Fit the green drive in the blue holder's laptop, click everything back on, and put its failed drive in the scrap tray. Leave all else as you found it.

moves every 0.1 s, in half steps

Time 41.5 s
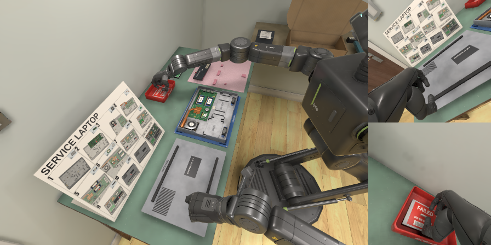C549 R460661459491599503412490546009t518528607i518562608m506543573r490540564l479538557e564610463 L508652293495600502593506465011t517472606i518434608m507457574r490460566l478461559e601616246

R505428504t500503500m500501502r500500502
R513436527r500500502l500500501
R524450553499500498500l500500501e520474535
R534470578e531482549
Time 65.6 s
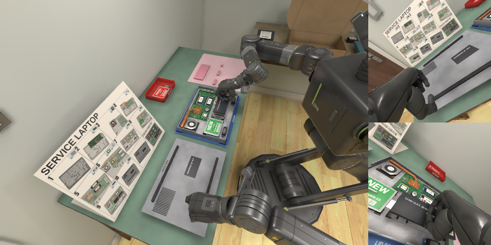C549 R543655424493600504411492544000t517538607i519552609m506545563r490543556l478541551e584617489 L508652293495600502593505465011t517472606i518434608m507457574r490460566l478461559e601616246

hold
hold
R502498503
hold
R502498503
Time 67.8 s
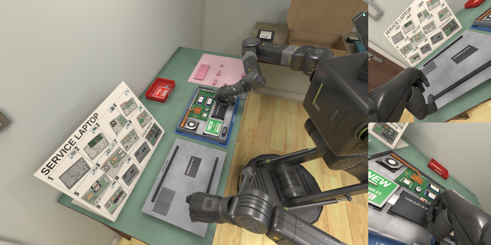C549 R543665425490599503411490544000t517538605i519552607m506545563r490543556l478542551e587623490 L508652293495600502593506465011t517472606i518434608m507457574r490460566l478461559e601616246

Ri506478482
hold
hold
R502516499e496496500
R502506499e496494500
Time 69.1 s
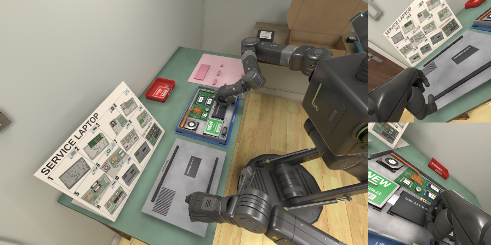C549 R543664425492600503411491544000t518538607i520551609m506545563r490544556l478542551e586621489 L508652293495600502593506465011t517472606i518434608m507457574r490460566l478461559e601616246

R502498499t500499500i500501500
R502500499t500498500
Rt500497500i497503500
Rt500497500i499503500
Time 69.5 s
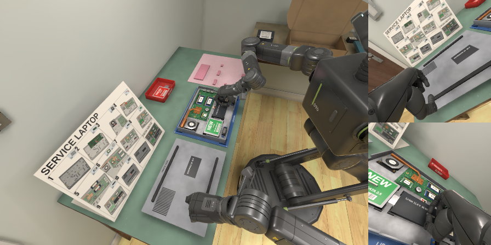C549 R543664424491600503411491544000t517536607i519553609m506545563r490544556l478542551e586621489 L508652293495600502594506465011t517472606i518434608m507457574r490460566l478461559e601616246

Rt500495500i499507500m500500502r500499501l500499501
Rt500495500i499509500m500499506r500499502l500500503
R503494501t500497500i499506499m500498507r500499505l500499504 L503500501
R500466500t500499500m500499507r500497505l501498506 L501518502
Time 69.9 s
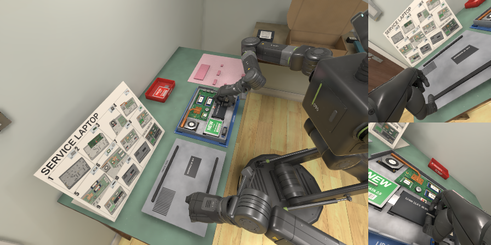C549 R543664424492600503411491544006t517531606i518561608m506543569r490542559l478541555e586621489 L508653293495600502593506465011t517472606i518434608m507457574r490460566l478461559e601616246

R494438494t500501500m500500505r500498506 L501532502
R477436472500498500500m500500502r500499505l500500502e463470473 L503526501
R458456448t500497500i499503500m500500502l500500501e445462453 L502508499
R444478431499496498500i499504500r500500502e437456435
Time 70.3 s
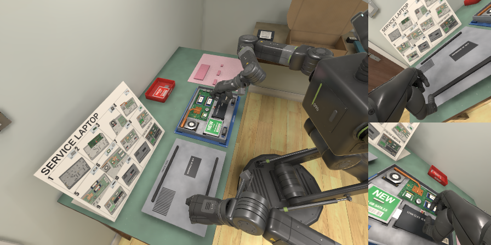C549 R536652417492600503410491543008t517530606i518563608m506543573r490540565l478540558e579615484 L508657293495600502594505465011t517472606i518434608m507457574r490460566l478461559e601617246

R437492423e438462429
R434498423500496500500i500501500l501500501e443480426
R433496421500496500500e449492421
R433498421500496500500l501499501e456498419
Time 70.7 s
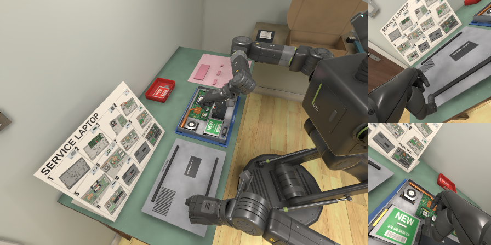C549 R522652400493600503409493541010t517529606i518565608m506543574r490540566l479540559e567610468 L508657293495600502593506465011t517472606i518434608m507457574r490460566l478461559e601617246

R433498421498496501500e461500421
R434500423497496499500e466500418
R434500423
R434498423500496500500
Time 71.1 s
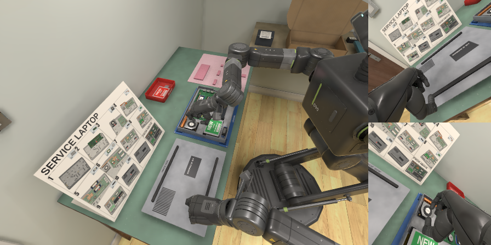C549 R508652383494600503408494539010t517529606i518565608m506543574r490540566l479539560e559609450 L508657293495600502594506465011t517472606i518434608m507457574r490460566l478461559e601617246

R434500423500496500500
R432498424498496501500
R432498424498496501500
R432500424
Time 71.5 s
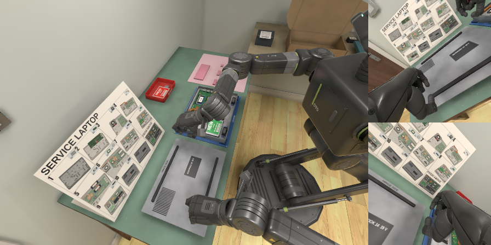C549 R494652366496600503407495536010t517529606i518565608m506543574r490540566l479539560e556609429 L508657293495600502594505465011t517472606i518434608m507457574r490460566l478461559e601617246

R436504426498496501500
R452518445
R471534466
R486528487
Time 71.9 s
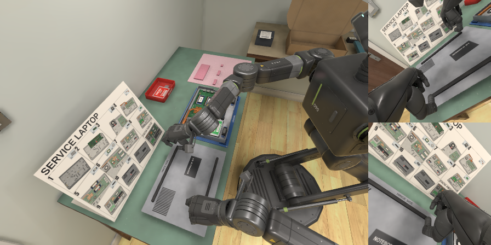C549 R485657354496600502406495535010t517529606i518565608m506543574r490540566l479539560e559610410 L508658293495600502594506465011t517472606i518434608m507457574r490460566l478461559e601617246

hold
hold
R504498502500500500500
hold
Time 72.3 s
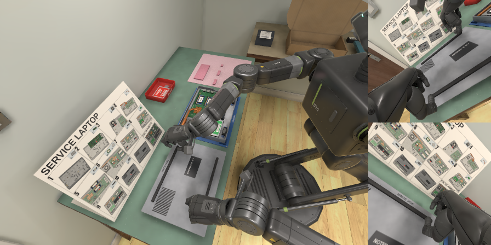C549 R484658355495600502406495535010t517529606i518565608m506543574r490540566l479539560e559611409 L508657293495600502593506465011t517472606i518434608m507457574r490460566l478461559e601617246

hold
R502498503
hold
L503496505
R502498503
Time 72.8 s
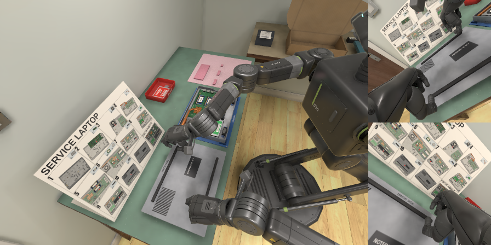C549 R484658355495600502406495535010t517529606i518565608m506543574r490540566l479539560e559611409 L508657293495600502594506465011t517472606i518434608m507457574r490460566l478461559e601617246

hold
L502496503
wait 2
R503520505e500506500 L502522503
R504540507498500501500e499516503 L500544504497500499500
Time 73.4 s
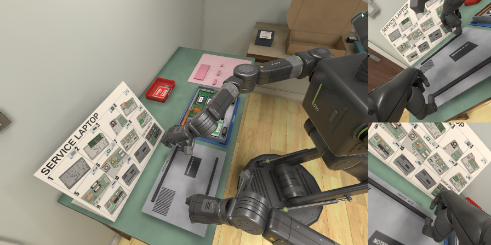C549 R484659355495600502406495535010t517529606i518565608m506543574r490540566l479539560e559612409 L508659294495600502593506465011t517472606i518434608m507457574r490460566l478461559e601618246

R503540505 L500544504
R503524501 L502524503
R504510502 L503510501
L503502501
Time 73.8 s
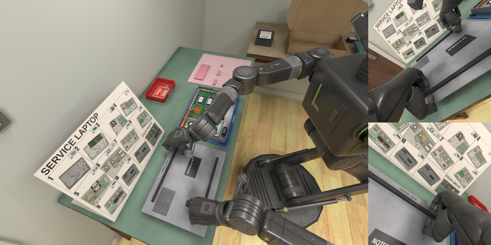C549 R484665355495600501406495535010t517529606i518565608m506543574r490540566l479539560e559614410 L508666294495600501594505465011t517471606i518434608m507457574r490460566l478461559e601620246

hold
Rt500502501i500497500 Lt500498501i500503500
Rt500504501i500495500 Lt500496501i500505500
hold
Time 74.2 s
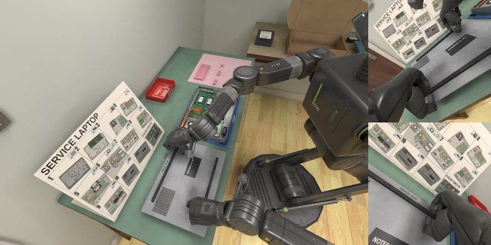C549 R485665355495600501406495535006t517531606i518562608m506543574r490540566l479539560e559615410 L508666294495600501594505465007t518469606i518438608m507457574r490460566l478461559e601620246

R501504502i501495500 Lt500496500i501505500
Rt500502500i501495500 Li501505500
Rt500502500i500495500 Lt500498500i501505500
Rt500503500i500495500 Lt500498500i500505500
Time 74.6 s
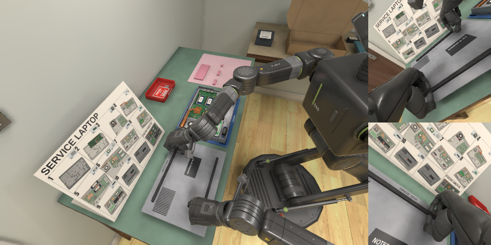C549 R484665355495600501406495535001t517534606i518557608m506543574r490540566l479539560e559615410 L508666294495600501594505465001t518467606i519443608m507457574r490460566l478461559e601620246

Rt500503500i499500500 Lt500502500i500505500
Rt501503499i501496498 Lt501496498i501504497m500500499r500500499
Rt502512493i503488492m500501498r500500498l500500498 Lt502486492i503512491m500500497r500500497l501499498
Rt503520487i504480486m500500497r500500497l500500497 Lt503477486i504518485
Rt503523485i505478484m500500497r500500497 Lt503476485i505521484m500500497r500500497l501500497
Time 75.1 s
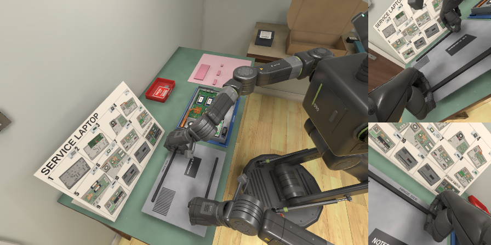C549 R484665355495600501406495535000t517535605i519556607m506543571r490540564l479539557e559615410 L508666294495600501594505465000t518465606i519445608m507457572r490460563l479460557e601620246

Ri505477484m500500497r500500497l501501497 Lt503475484i505523483m500500497r500500497l500500498
Rt503524484i505477483m500500497r500500497 Lm500500497r500500497l500500498
Rm500500497r500500497l501501498 Li505523482m500500497r500500497l500499498
Rm500500497r500500497l500500498 Lm500500497r500500497l501499498
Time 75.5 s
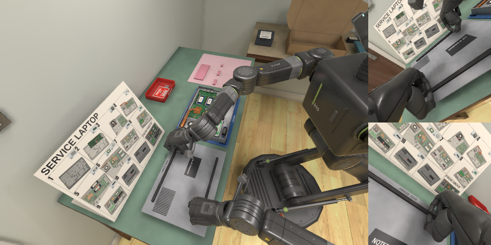C549 R484665355495600501406495535000t518535606i519556608m506543567r490540560l479540554e559615410 L508665294495600501594505465000t518465607i519445608m507456568r490460560l479460554e601620246

hold
R504498502m500500497r500501497l500500498 L501496502i505523481m500500497r500499497l500499498
R502472503 L502470503
R505442509 L504442507
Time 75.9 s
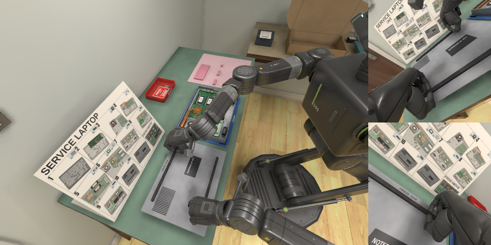C549 R484662355495600502406495535000t518535607i519556608m506543564r490541557l479540552e559614410 L508662294496600501594504465000t518465607i519445609m507456564r490459557l479459552e601619246

R513428530i505477481m500501498r499501499l500501499 L513430530501500502500t503475482m500499498r499499499l500499499
R522442559 L521442557
R529468585e491486600 L529466585
R533488601m500501500r500502499l500501499e496494613 L533488601
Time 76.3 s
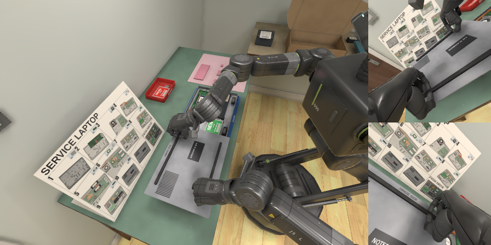C549 R489653368495600501406494535000t518535607i519556608m506545562r490541557l478541551e557609425 L512653307495600501594505465000t518465607i519445609m507455563r490458556l478458551e598617248

R536498606e506502614 L536498606e464502526
R537498608e516504611 L536498606e458500531
R540496609e524502609 L539496607
R539498607e530502603 L538498605
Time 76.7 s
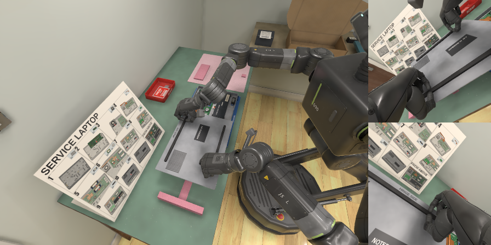C549 R496652391495600501406494535000t518535607i519556608m506545563r490543556l478542551e559609449 L520653329495600501594505465000t518465607i519445609m507455563r490458556l478458551e590617254

R537498608e537502599 L536496606
R536500606e542502596 L536498606
R536498606e549502592 L538498605
R536498606e556502588 L538498605
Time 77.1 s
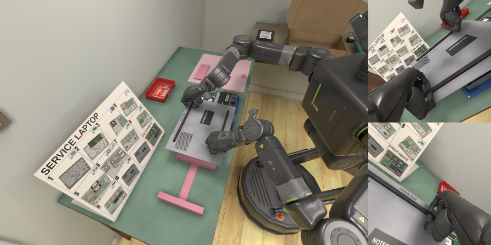C549 R503653413495600501406495535000t518535607i519556608m506545563r490543556l478542551e568610471 L527653352495600501594505465000t518465607i519445609m507455563r490458556l478458551e578619266

R535494604e562500582 L537496603
R538498605e567500579 L538498605
R538498605500502500500e574498575 L537498603
R535500600 L534500598
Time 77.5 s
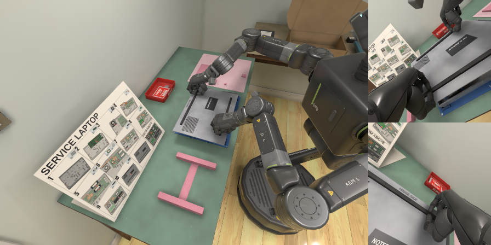C549 R511653436495600501407495535000t518535607i519556608m506545563r490543556l478542551e583609488 L534653374495600501594505465000t518465607i519445609m507455563r490458556l478458551e567619284

R530508584 L530510584
R523520560 L522522559
R513516530 L514518529
hold
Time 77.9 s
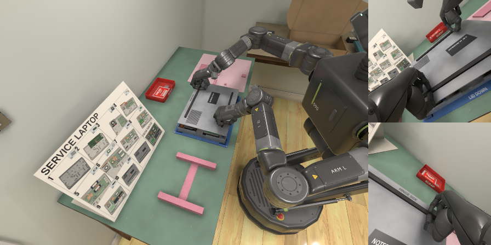C549 R514656447495600501407495535000t518535607i519556608m506545563r490543556l478542551e594611497 L538657386495600501594505465000t518465607i519445609m507455563r490458556l478458551e563622297

hold
hold
L502496499
hold
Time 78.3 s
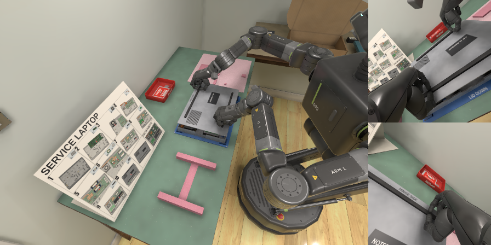C549 R514656447495600501407495535000t518535607i519556608m506545563r490543556l478542551e594611497 L538657386495600501594505465000t518465607i519445609m507455563r490458556l478458551e563622297

L501496497
R502496496
hold
R501496497 L502498496
hold
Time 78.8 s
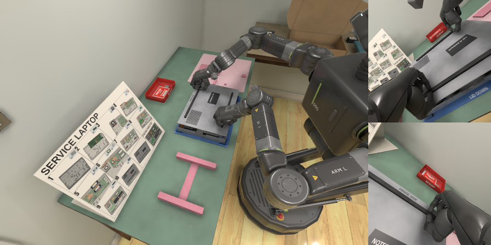C549 R514656447495600501407495536000t518535607i519555608m506545563r490543556l478542551e594611496 L538657385495600501594505465000t518465607i519445609m507455563r490458556l478458551e564622297

hold
R501514497 L501512497
R502528496 L501526495
R502532496 L501530495
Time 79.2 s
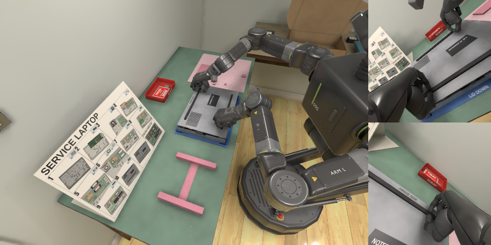C549 R514660446495600501407495535000t518535607i519555608m506545563r490543556l478542551e593612496 L538660385495600501594505465000t518465607i519445609m507455563r490458556l478458551e564623296

R501522497 L501522497
R502510499 L502510499
hold
hold
R501506497 L501506497
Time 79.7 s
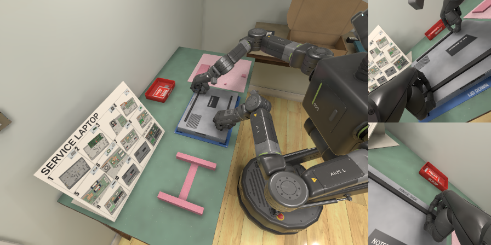C549 R514662446495600501407495536000t518535606i519556608m506545563r490543556l478542551e593613496 L538662385495600501594505465000t518465607i519445609m507455563r490458556l478458551e564625296

R501512497 L501512497
R501516497 L501518497e499504498
R502520499e500502500 L501522497
hold
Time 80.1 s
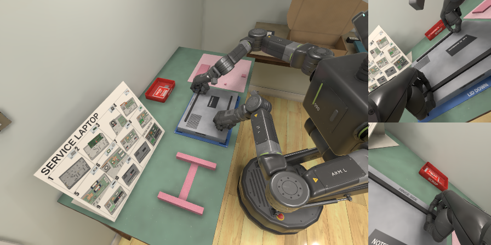C549 R514663447494600501407494536000t518535606i519556608m506545563r490543556l478542551e593613496 L538663385494600502593506465000t518465606i519445608m507455563r490458556l478458551e564625296

R501518497
hold
hold
R501512497 L501512497
R501504497 L501506497
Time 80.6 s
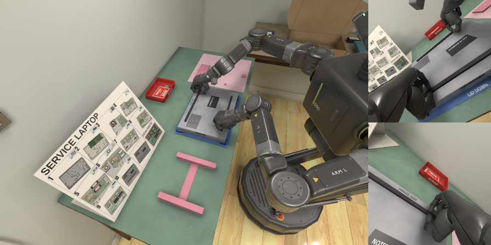C549 R514663447494600501407494536000t518535606i519556608m506545563r490543556l478542551e593613496 L538663385495600502594506465000t518465606i519445608m507455563r490458556l478458551e564625296

R501498497 L501500497
R501492497 L501494497
L501492497
R501492497
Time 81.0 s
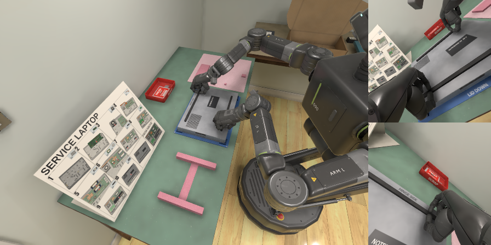C549 R514662447495600501407495536000t518535607i519555609m506545563r490543556l478542551e593613496 L538663385495600501594505465000t518465607i519445609m507455563r490458556l478458551e564625296

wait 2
R501496497t502513492i503487491 L501496497t501486492i502513491
Rt500500499i500499500 L501498497t500500499i500501500
Rt500499500i500501500 Lt500501500i500499500
R501498497t500498500i500502500 Lt500502500i500498500
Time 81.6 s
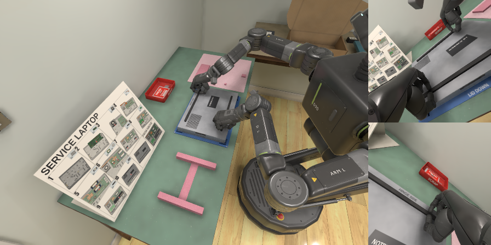C549 R514662446495600501407495536002t517534607i518556609m506545563r490543556l478542551e593612496 L538662385495600501594505465001t518466607i519444609m507455563r490458556l478458551e564624296

Rt500498500i500503500 Lt500502500i500498500
Rt500497500i500503500 Lt499503500i499497500
Rt500492499i499509499m500499504r500499504l500499503 Lt499508500i498491499m500501504r500501504l500502502
Rt500494500i499507499m500498507 Lt499506500m500502507l500501503
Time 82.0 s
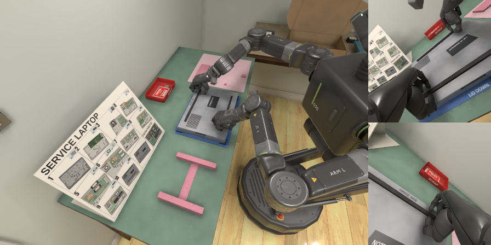C549 R514662446495600501407495535011t517528606i518563608m506544565r490542558l478541552e593613496 L537662385495600501594505465011t517472607i518437609m507456565r490459558l478459553e564624296

Rt500498500m500498508r500498507l501498506 Lt500501499m500502507r501503504l501502505
R503494498t500499500i499503500m500500506r500500504l500499503 L503496498t500500499i499497500m500500506r500501505l500501503
R503472498t499494500i499508500m500500504r500501503 L503474498t499505500i499493500m499499505r500500504l500500503
R503448498t498488502i499513500r500500502l500500502 L505450497t499512501i499488499r500499503l500500502
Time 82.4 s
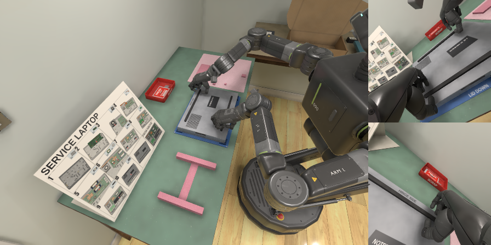C549 R514659446495600501407495535019t517523607i517571608m506543573r490542563l478540556e593612496 L538659385495600501594505465018t517476606i517430608m506457573r490460564l478460557e564624296

R515434494t497485508i498516508m500500502 L515434494t497515508i498485507r500500502
R530432487t499486514i499516516 L528432488t498515513i498484515r500500502l501500501
R552430479t500484514i499515514r500499501l501500501 L552430479t499515515i499487515l501500501e497460490
R573430471t502483509i500512508l501500501e514470508 L575432470t502517510i500484508e497458488
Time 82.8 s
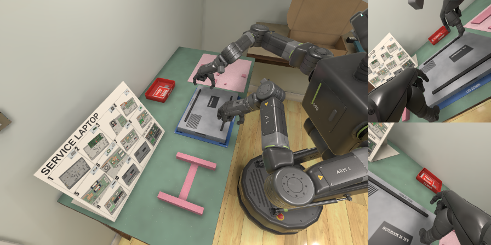C549 R522645443495600501407495535051t515502623i515593625m506543574r490541565l479540558e595608497 L545645382495600501594505465049t515497622i515408624m506457574r490460566l479460559e563616295

R584430465t501485503i500515501r500499501 L584432465t502516504i501487502l500501501e498456489
R580436467t500490499l500499501 L580438467t500511500i501489499e501436486
R552460479t499494498 L551460477t499507498e503446489
Rt499497499 L520484491t499503499e502474496
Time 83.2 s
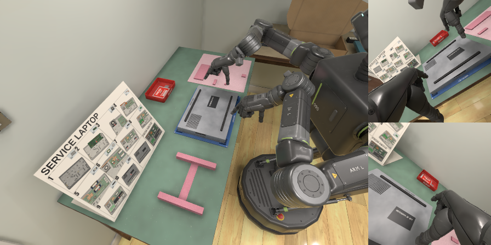C549 R535634438494600501407494535070t515489623i515604624m506543574r490540566l479539559e597602498 L559635377494600502594506465070t515511623i515395624m506457574r490460566l479461559e563605293

hold
hold
hold
hold
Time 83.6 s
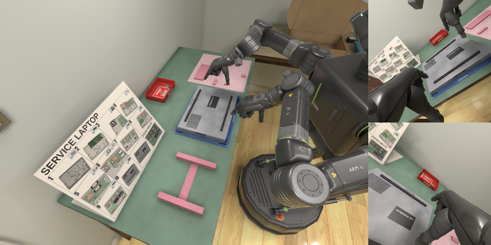C549 R535635438495600501407495536071t515488623i515604624m506543574r490540566l479539560e597602498 L559635377495600501594505465071t515512623i515395624m506457574r490460566l478461559e563605293

R504494495 L505498497
hold
R502496496
hold
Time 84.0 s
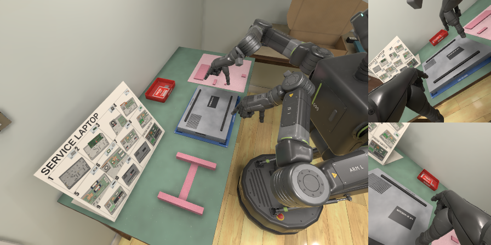C549 R535635438495600501407495536071t515488623i515604624m506543574r490540566l479539560e596602498 L559635377495600501594505465071t515512623i515395624m506457574r490460566l478461559e563605293

hold
hold
hold
hold
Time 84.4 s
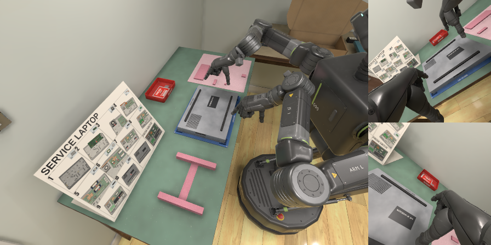C549 R535634438495600501407495536071t515488623i515604624m506543574r490540566l479539560e596602498 L559635377495600501594505465071t515512623i515395624m506457574r490460566l478461559e563605293

hold
hold
hold
hold
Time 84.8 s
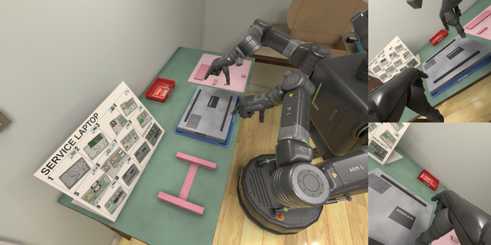C549 R535634438495600501407495536071t515488623i515604624m506543574r490540566l479539560e596602498 L559635377495600501594505465071t515512623i515395624m506457574r490460566l478461559e563605293

done
